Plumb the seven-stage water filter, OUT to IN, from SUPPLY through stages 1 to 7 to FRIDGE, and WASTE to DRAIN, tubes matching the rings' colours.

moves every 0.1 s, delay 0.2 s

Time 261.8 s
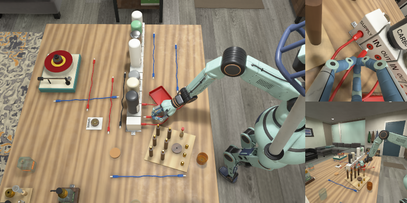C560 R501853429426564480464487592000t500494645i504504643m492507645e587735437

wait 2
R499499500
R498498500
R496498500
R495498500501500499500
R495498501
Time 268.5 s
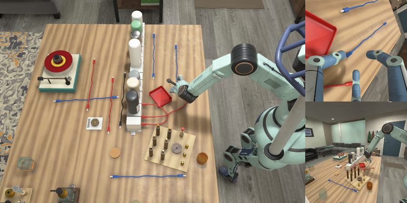C560 R539838473494572569590474535052t500466647i529517646m470517646e593721428

R517502471499526497500
R515504468498526498500
R511510474498526498500
R508516485498525498500
R506519495498523498500
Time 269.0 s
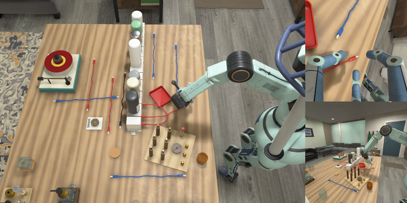C560 R550839460529574561595470491052t500466647i529517646m470517646e589726423

R504519502498519499500
R502514503498513500500
R501508502499507500500
R500503501500503500500
hold
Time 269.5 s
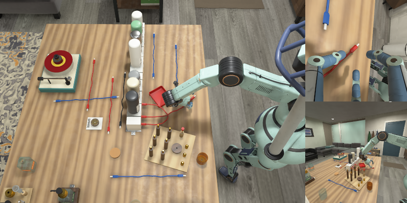C560 R553848457549575545586467461052t500466647i529517646m470517646e583738426

R500500500
hold
Rt500505500i496498500m504498500
R501504502500499500500
R502510503500498500500t500505500
R504516505500497500500t500505500i496498500m504498500
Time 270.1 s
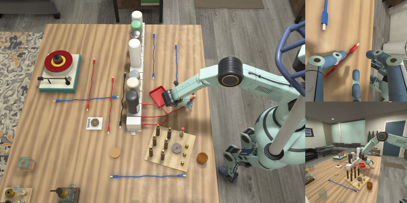C560 R553848458550575544585467460049t500468647i528516646m472516646e583739427

R504518507500496500500t500505500i496498500m504498500
R505519506500497500500t500505500i496498500m504498500
R504517505500498500500t500505500i496498500m504498500
R502512504t500505500i496498500m504498500
R501509502500499500500t500505500i496498500m504498500
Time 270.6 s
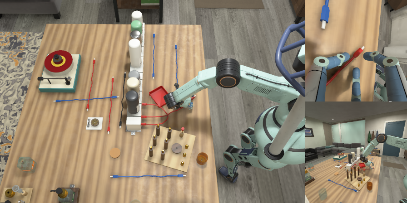C560 R555857460548574547587466464035t500476647i523513646m477514646e582744428

R501506501t500505500i496498500m504498500
R500504500t500504500i496498500m503497500
R501504500t500504500i496498500m503497500
R501504500t500503501i496497500m502497501
R501504500t500502501i496497500m502497501
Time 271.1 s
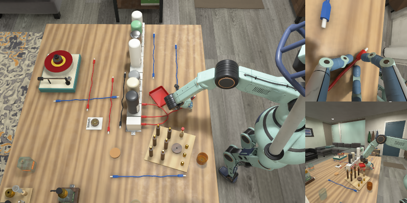C560 R555861461547574547588467465021t500485646i517510646m484511646e581746428

Rt500502501i496497500m502497501
Rt500502501i496498500m502496501
Rt500502501i496498500m502496500
Rt500502501i496498500m502496500
R501501501t500503501i500499500m503496500
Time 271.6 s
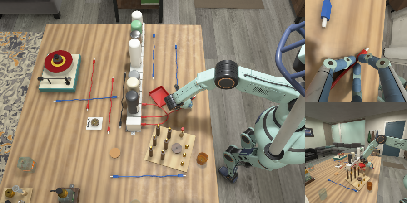C560 R555861461547574547588467465009t500491645i512507647m489509646e581747428

R501498501t500504501i501500500
R501493501t500504500m504495500
R501485500t500506499m505494499
R500478500t500502499m506493499
R500473500t500504498i498499499m504495497
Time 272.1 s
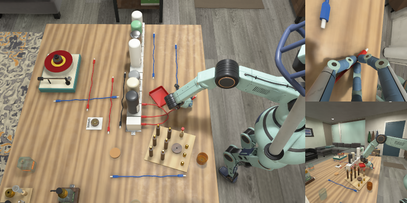C560 R556859461547574547588466465006t500493648i511506647m490508648e581746429

R500472500t500519489i480489488m522485484
R500476500t500532477i466481471m536478465
R500482500t500539467i461478457m543473449
R500490500t500537468i466479460
hold
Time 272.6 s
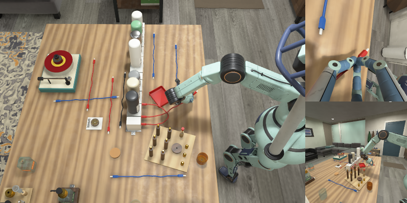C560 R555846461547574547588467465000t500495647i503504643m494507647e585735428

Ri466479461m540474451
hold
hold
Rt500522484i478486481m529481472
Rt500510491i494495495m511491491
hold
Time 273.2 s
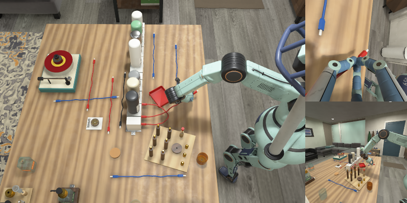C560 R555844461547574547588466465000t500495647i504503643m494506647e586734428

Rm512491490
Rm513491490
Rm513491489
Rt500513492m514491489
hold
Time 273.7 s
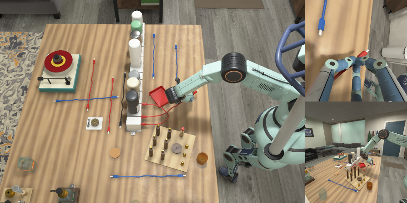C560 R555844461547574547588466465000t500492646i504502642m493505646e586734428

Rm515490488
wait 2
R499500499500498500500
R496500499500495500500
R492500499500489500500
R489500499500484500500
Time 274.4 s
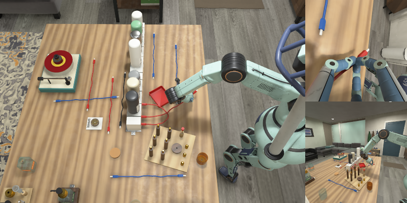C560 R555844461546574548588466467000t500493645i504503642m493505646e586734428

R486499499500480500500
R484499499500477500500
R482500499501475500500
R483500499501475500500
R483500499500475500500
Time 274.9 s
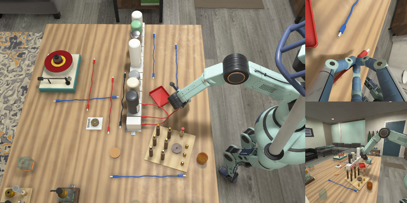C560 R547844461527574561594466499000t500493645i504503642m493505646e586731424

R483499499500475500500
R483500500500475501500
R483500500500475501500
R483499500501475500500
R483499500501476500500
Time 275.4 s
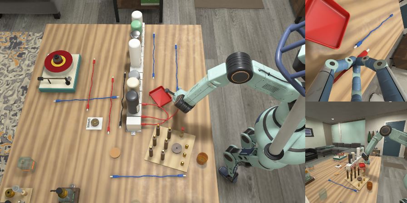C560 R537844461496574567584466542000t500493645i504503642m493505646e589726422

R482500500500475500500
R483500501500475500500
R483500501500475501500
R483499501500475501500
R483499501500475500500
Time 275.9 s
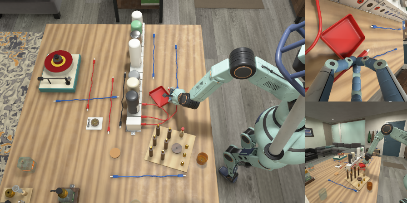C560 R527844461467573559557466575000t500493645i504503642m493505646e591722425

R482500501500475500500
R482500501500475501500
R482499502500475501500
R482499501500475500500
R482500501500475500500
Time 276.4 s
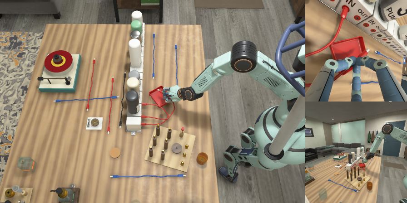C560 R517844461443573538518466592000t500493645i504503642m493505646e594721433

R483500501500477501500
R484499501500477501500
R484501501500478501500
R485504500500480500500
R487509499500483500500
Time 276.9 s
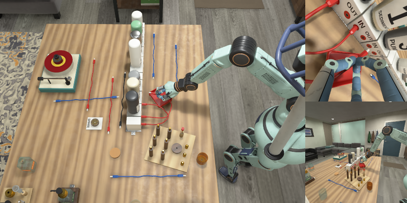C560 R507844461432573510477466591000t500493645i504503642m493506646e595724442

R491513500500488500500
R494516500500494500500
R496517501
R498512500
R499507500
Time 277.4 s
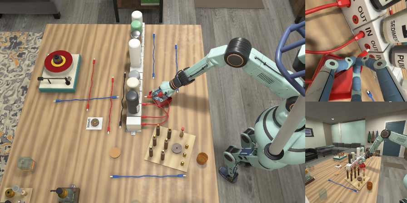C560 R502850461432573496458466584000t500493645i504503642m493506646e593732447

R499503500
hold
hold
hold
hold
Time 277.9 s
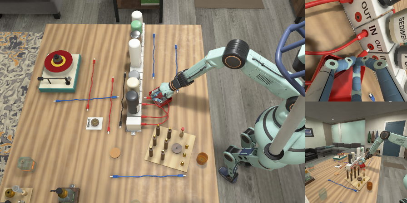C560 R501853461432573496458466584000t500493645i504503642m493506646e591736448

R499499499
R497499499
R496498498500499500500
R496498498
R496500499
R496502501
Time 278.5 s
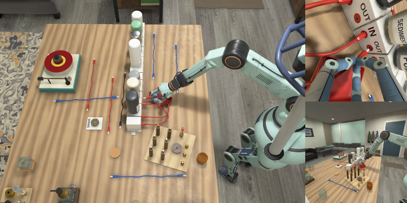C560 R500853460432573495457466584000t500493645i504503642m493506646e591736448

R496503502
R496503502
R496502501
R495500500
R495498499
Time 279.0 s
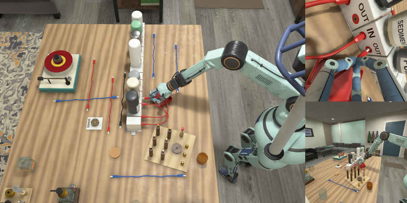C560 R498853461432573495457466584000t500493645i504503642m493506646e590738448

R494498499
R492499499
R491500499
R491501499
R491499500
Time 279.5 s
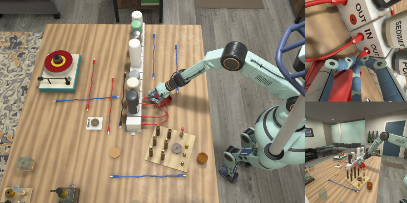C560 R496853461432573495457466584000t500493645i504503642m492505646e590738447

R490499500m516491488
R489499499
R488500499i495497497m517491487
R487499499
R485500499i494495496m518492487
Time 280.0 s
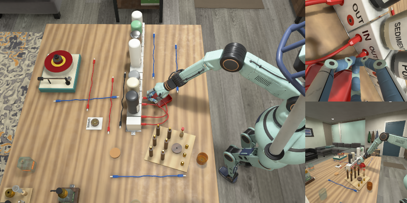C560 R494853461432573495457466584000t500492645i503502641m491503645e589740447

R487500499i494495497
R485500499i491493495m519493486
R484501499i489491493
R499502500500500500500i487489491m524496485
Ri488488490
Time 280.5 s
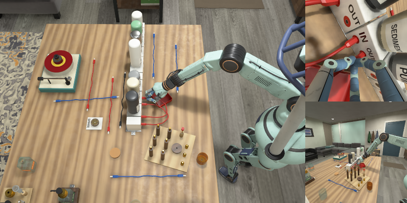C560 R492853461433574495457466584000t500491646i500501640m488500644e588741446

Ri494492494
R497501499t500515491i496494494
Rt500515492i498496497
Rt500514492i499497498
R500501500
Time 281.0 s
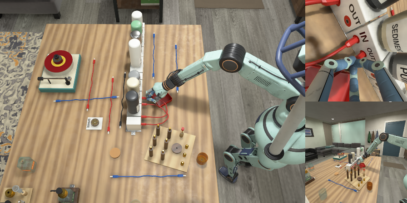C560 R492853461433574495457466584000t500492646i499501640m488500643e589741447

R502501500
R503501500
R503500500
R503500500
hold
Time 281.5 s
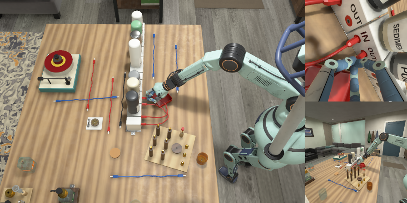C560 R493853461432574495457466584000t500493645i500503640m489501643e589740447

hold
R501500500t500505496i507501503m515499493
R500500500t500477501i527512507m487514504
Rt500467500i540518506m477521503
R500499500t500463500m474523503
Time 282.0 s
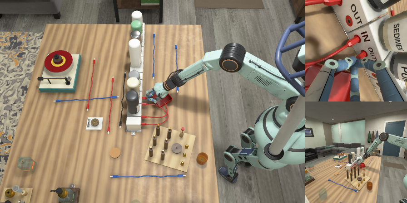C560 R493853461432573495457466584000t500493645i501504641m489501643e589740447

R499499500t500485500i518509501m485510501
R501497499t500499501i500501500m497500500
R502491499t500505502m502496500
R503485499500501500500t500504501i497499500m503496500
R508476500500503500500t500503500i497499500
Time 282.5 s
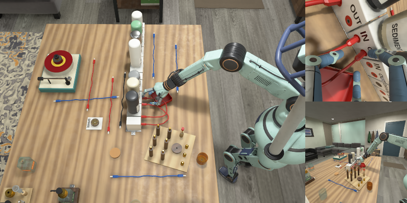C560 R493852461433574495457466584060t500462646i533518647m468520647e589739447

R514470501500503500500
R522465507500504500500
R530467513500506499500
R537471517499506499500
R541474520500506500500
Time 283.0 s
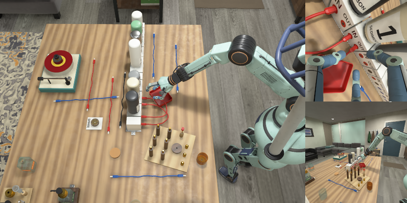C560 R501837463432573500462466586052t500466646i529517647m470517647e595726445

R543475523500506500500
R543476524500506499500
R542476523500506499500
R543476524500506499500
R543476524500506499500
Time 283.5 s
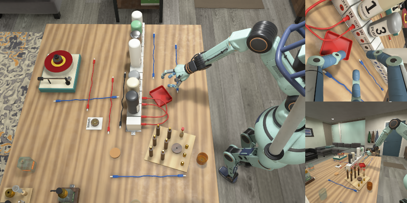C560 R523823475433574507472466590052t500466646i529517647m470517647e611708447

R542476523500506500500
R542475523500506500500
R543475524500506499500
R543476524500506499500
R543476524500506499500
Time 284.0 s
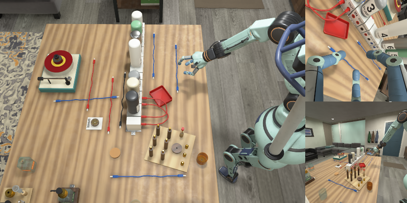C560 R546809488434574515483466592052t500466646i529517647m470517647e629695446

R542476523500506500500
R543475524500506500500
R542475524500506499500
R543475524500506499500
R543475524500506499500
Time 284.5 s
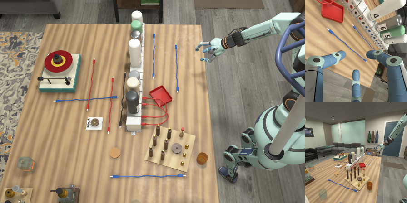C560 R570795501436574522493466594052t500466646i529517647m470517647e645686441

R541477523500506499500
R537479521500506499500
R531482517500505500500
R520488511500503500500
R511494507
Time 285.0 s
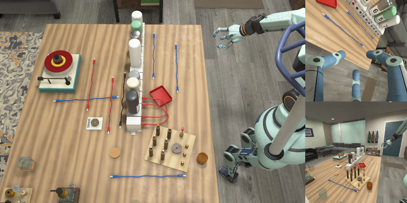C560 R592783513439574528503466594052t500466646i529517647m470517647e656681434

R504498503500501499500
R501499501
hold
hold
hold
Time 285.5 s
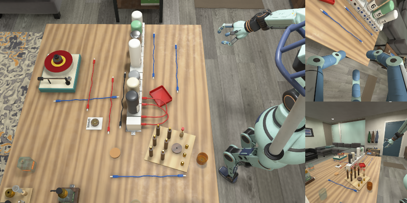C560 R596780516440574530505467594052t500466646i529517647m470517647e658681432

B500499500
B501497501
B502495503
B504493505
B505492506
B505490506
B506488507
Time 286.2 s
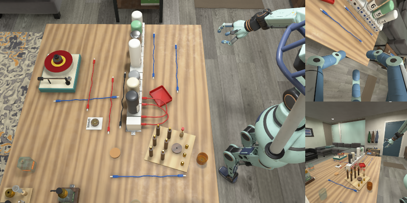C560 R596780517440574529504466594052t500466646i529517647m470517647e658681434

B507486508
B508485510
B509483511
B510481512
B511479513
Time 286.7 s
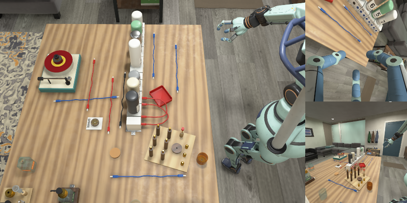C560 R596780522439574527501466594052t500466646i529517647m470517647e660681440

B511478514
B512476515
B513475516
B514474516
B515472518
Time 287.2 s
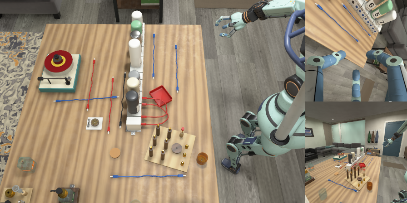C560 R595780531438574524497466594052t500466646i529517647m470517647e664681452

B516470519
B516469519
B517468520
B517467521
B518465522
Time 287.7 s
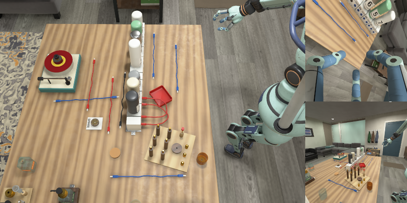C560 R593780542436574520490466594052t500466646i529517647m470517647e667681469

B519464522
B519464523
B519464523
B520463523
B520462524
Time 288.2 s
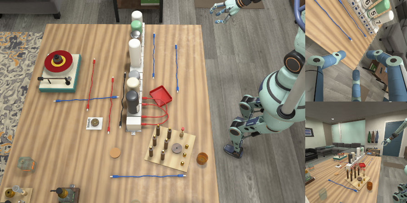C560 R589780556435574515482466593052t500466646i529517647m470517647e669681489

B520462524
B521461525
B522460525
B522460526
B521460525
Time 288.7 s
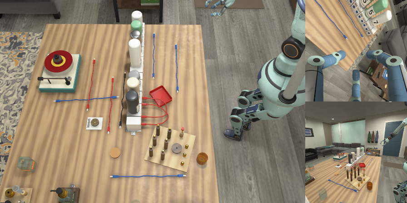C560 R584780570434574509474466591052t500466646i529517647m470517647e670681511

B521460525
B521460525
B521460526
B521460525
B522460526
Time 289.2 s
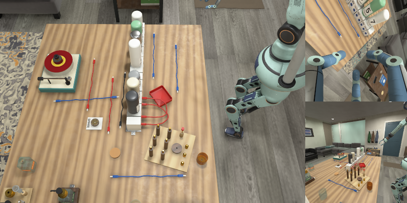C560 R577780586433574502465466588052t500466646i529517647m470517647e668681535

B521461525
B521461525
B520461524
B520462524
B520462524
